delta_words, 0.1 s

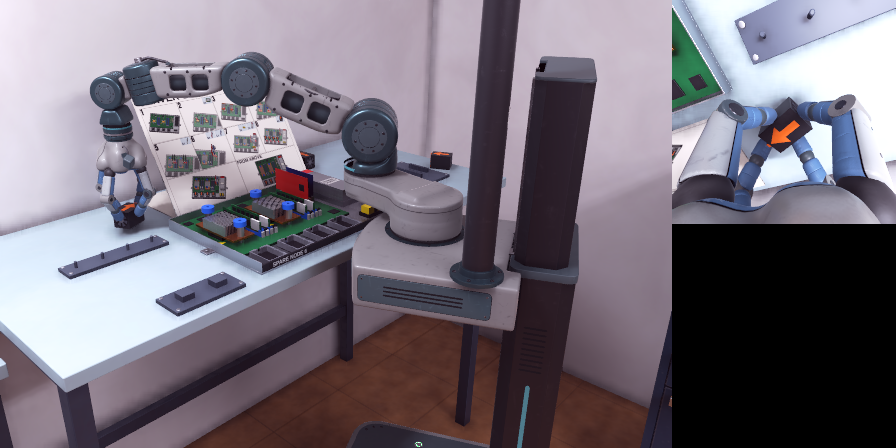R -461 531 1346, 0 100 1, -95 0 32, 34, tips 0 -25 157, 35 0 157, 0 27 157, -37 0 157. Base. Camera 584, 0 39 92, 100 0 0

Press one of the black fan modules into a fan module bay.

R right 23 up 40 near 11 ccw 5 close 15t500517492i473500488m500475487r526500489
